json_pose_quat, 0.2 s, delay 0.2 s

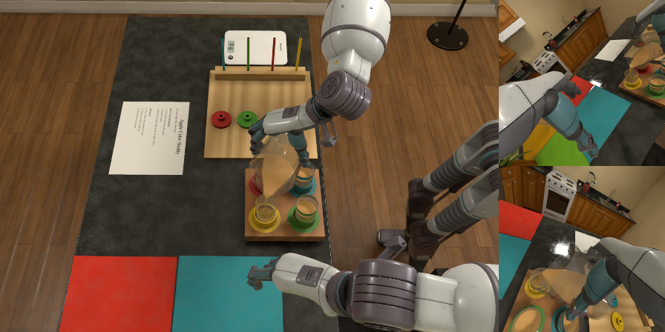R 657 271 208, 1 7 -100, 97 -23 0, 104, tips 22 -10 153, 30 115 155, 6 113 155. L 598 639 297, 0 -1 -100, -95 32 0, 119, tips 21 14 152, 30 -130 154, 6 -130 154. Base. Camera 660 901 1125, 6 -54 -84, -99 -12 1
{"right": {"position": [0.657, 0.271, 0.208], "rotation": [0.023, -0.784, -0.620, -0.025], "gripper": 0.104, "thumb": [0.022, -0.010, 0.153], "index": [0.030, 0.115, 0.155], "middle": [0.006, 0.113, 0.155]}, "left": {"position": [0.598, 0.639, 0.297], "rotation": [0.004, 0.585, -0.811, 0.001], "gripper": 0.119, "thumb": [0.021, 0.014, 0.152], "index": [0.030, -0.130, 0.154], "middle": [0.006, -0.130, 0.154]}, "base": [0.000, 0.000, 0.000]}

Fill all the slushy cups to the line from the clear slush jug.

{"right": {"position": [0.657, 0.272, 0.208], "rotation": [0.018, -0.784, -0.620, -0.019], "gripper": 0.089, "thumb": [0.023, 0.020, 0.157], "index": [0.030, 0.087, 0.155], "middle": [0.006, 0.104, 0.155]}, "left": {"position": [0.598, 0.639, 0.296]}}
